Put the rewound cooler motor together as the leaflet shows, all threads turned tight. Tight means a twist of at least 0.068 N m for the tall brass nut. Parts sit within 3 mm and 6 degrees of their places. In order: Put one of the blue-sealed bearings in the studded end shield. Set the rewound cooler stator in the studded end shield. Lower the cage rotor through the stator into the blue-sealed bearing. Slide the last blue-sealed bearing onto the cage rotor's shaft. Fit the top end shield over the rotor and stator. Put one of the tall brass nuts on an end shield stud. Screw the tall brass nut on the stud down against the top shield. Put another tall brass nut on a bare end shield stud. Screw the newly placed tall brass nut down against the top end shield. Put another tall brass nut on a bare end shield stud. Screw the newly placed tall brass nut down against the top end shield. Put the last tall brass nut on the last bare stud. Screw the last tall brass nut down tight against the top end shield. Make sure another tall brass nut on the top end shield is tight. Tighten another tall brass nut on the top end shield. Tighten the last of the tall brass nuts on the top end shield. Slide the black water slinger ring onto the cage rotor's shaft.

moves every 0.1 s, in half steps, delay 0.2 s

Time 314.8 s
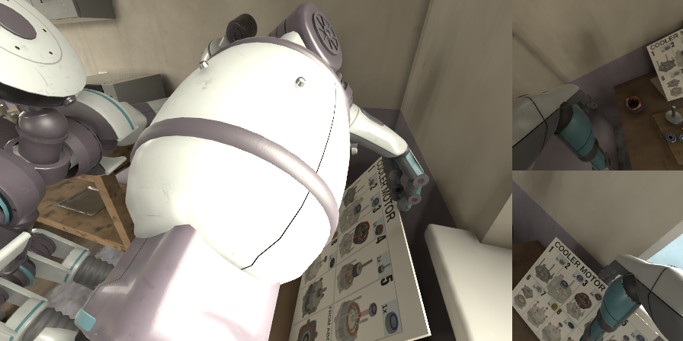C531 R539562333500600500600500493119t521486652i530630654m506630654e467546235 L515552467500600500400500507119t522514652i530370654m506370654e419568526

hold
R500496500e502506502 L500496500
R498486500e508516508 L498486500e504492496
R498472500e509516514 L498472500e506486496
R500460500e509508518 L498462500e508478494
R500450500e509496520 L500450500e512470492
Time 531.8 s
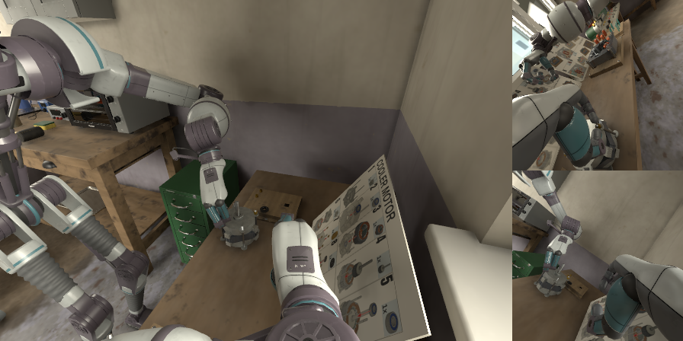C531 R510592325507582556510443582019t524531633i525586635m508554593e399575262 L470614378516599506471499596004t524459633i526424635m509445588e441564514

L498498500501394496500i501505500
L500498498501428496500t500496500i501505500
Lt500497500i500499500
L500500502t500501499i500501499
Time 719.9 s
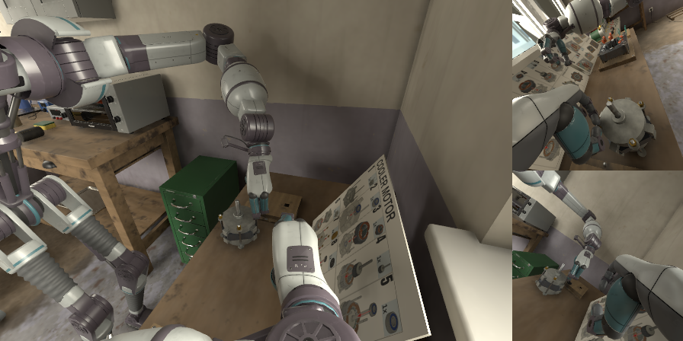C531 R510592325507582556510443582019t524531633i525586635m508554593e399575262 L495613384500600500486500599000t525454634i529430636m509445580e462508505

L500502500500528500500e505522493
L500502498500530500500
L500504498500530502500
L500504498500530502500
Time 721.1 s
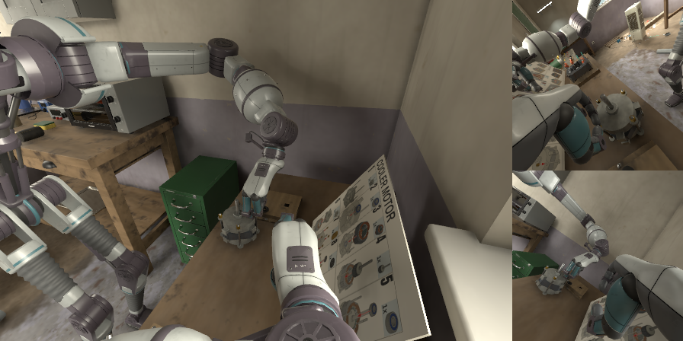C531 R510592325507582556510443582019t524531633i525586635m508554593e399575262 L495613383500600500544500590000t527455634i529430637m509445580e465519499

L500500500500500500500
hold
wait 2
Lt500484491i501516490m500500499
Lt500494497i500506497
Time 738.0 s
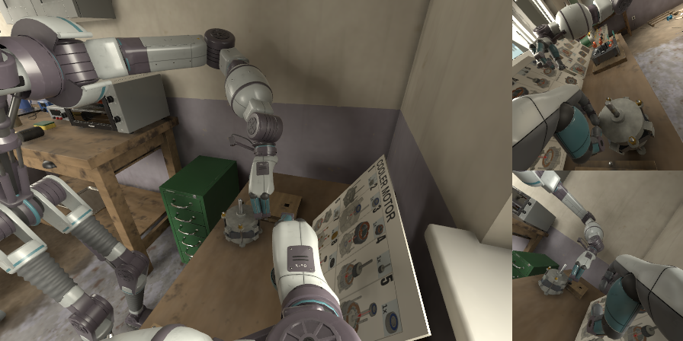C531 R510592325507582556510443582019t524531633i525586635m508554593e399575262 L497613384500600500500500600000t524454634i527430636m509446592e462511504

Lt500495498i501505498m500500498
Lt501494497i501506497m500500498
Lm500500498
hold
Lt501492497i501507497m500500498
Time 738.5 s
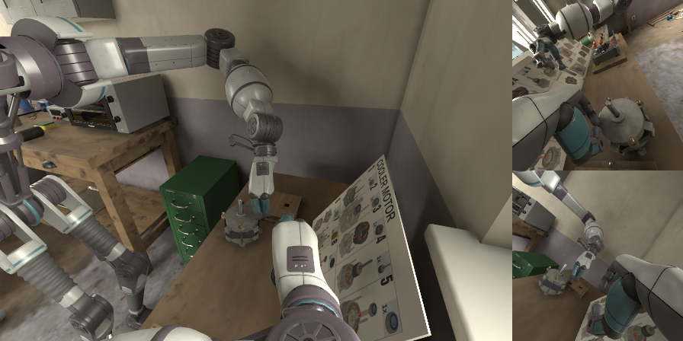C531 R510592325507582556510443582019t524531633i525586635m508554593e399575262 L497613383500600500500500600000t524455633i527431636m509446587e462511504

Li501508496m500500498
Lt501491496m500500497
Li502509495m500500497
Lt501491495
Lt501490495i502510495
Li502511494
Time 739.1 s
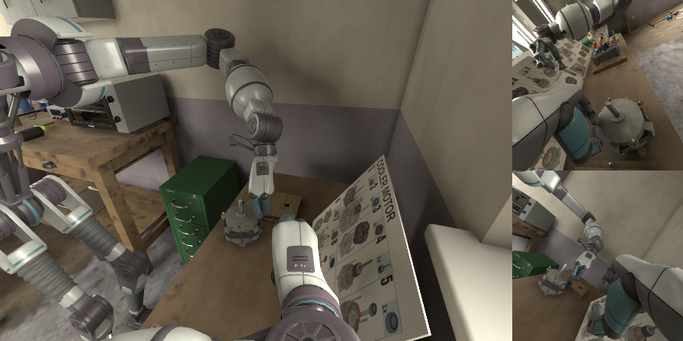C531 R510592325507582556510443582019t524531633i525586635m508554593e399575262 L497613383500600500500500600000t524455633i527430636m509445585e462511504

Lt501489495
Lt501488494
Li502512493
hold
Lt502487493i503513492m500500499
hold
Lt502486493i503514492m500499499
hold
Lt501485492i500515491m500500499
hold
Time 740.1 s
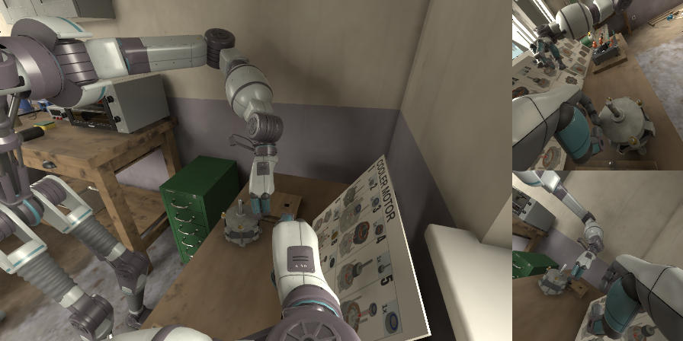C531 R510592325507582556510443582019t524531633i525586635m508554593e399575262 L497613383500600500500500600000t525455633i529431636m509445582e462511504

L500502500500502500500t502484491i498515491m500500499
L502502500500508500500
L502502500500516500500t504483490i500517489m500499499
L502502500500520500500
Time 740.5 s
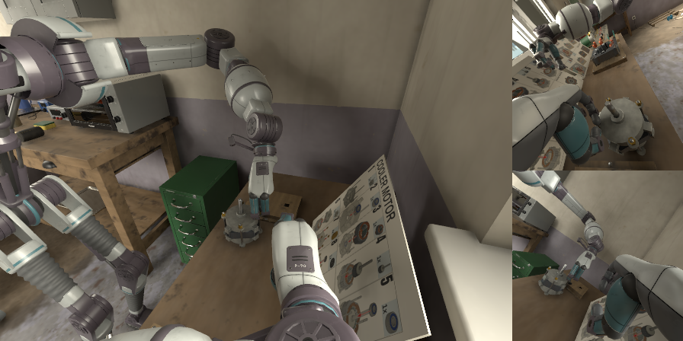C531 R510592325507582556510443582019t524531633i525586635m508554593e399575262 L497613383500600500500500600000t523454634i530431636m509445581e462511504

L502502500500520500500t504481490i501518489m500500498
L502502500500520500500
L504502499500520500500e506510489
L504504499500520500500
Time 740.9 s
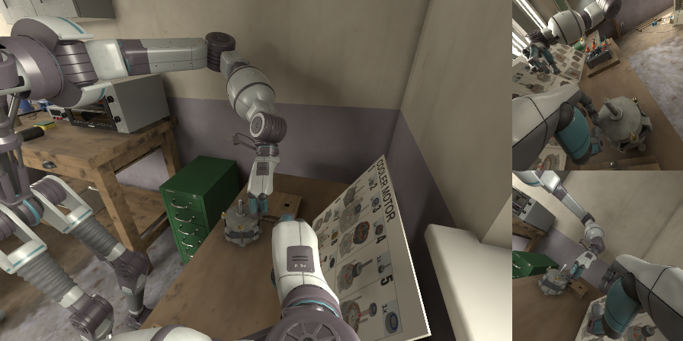C531 R510592325507582556510443582019t524531633i525586635m508554593e399575262 L497613383500600500510500599000t524455634i530431636m509444580e463514504

L504504499500520500500
L504504499500520500500
L504504497500520500500
L504504497500520500500
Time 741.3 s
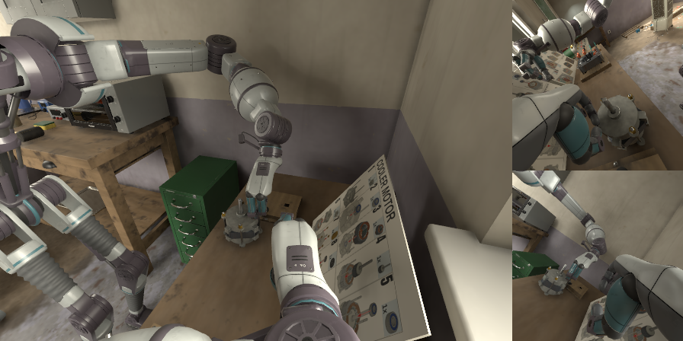C531 R510592325507582556510443582019t524531633i525586635m508554593e399575262 L497613383500600500524500597000t524455634i528430636m509445579e464517502

L504504497500522500500
L504504499500524502500e511508480
L502504500500528500500
L502504498500530500500
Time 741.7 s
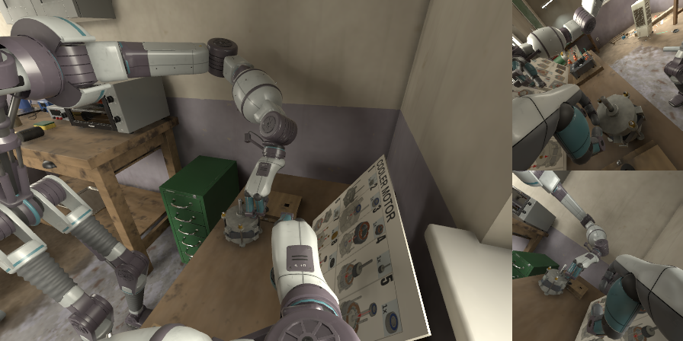C531 R510592325507582556510443582019t524531633i525586635m508554593e399575262 L497613383500600500539500592000t526455634i528430637m509445579e465519500

L502504498500530500500
L502504498500530500500
L502504498500530500500e514504470
L500504498502530500500
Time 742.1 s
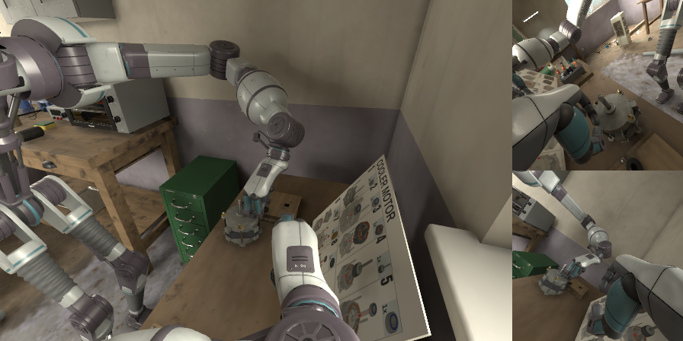C531 R510592325507582556510443582019t524531633i525586635m508554593e399575262 L497613383500600500556500583000t527455634i528430637m509445579e467521495

L500504498502530500500
L500504500500530500500
L500504500500528502500
L500504500500518500500
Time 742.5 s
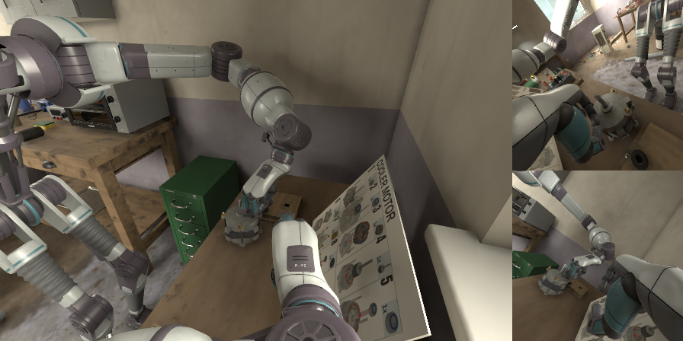C531 R510592325507582556510443582019t524531633i525586635m508554593e399575263 L497613382501600500572499569000t527454634i528430637m509445579e470522490

hold
L500504500500502500500
hold
hold
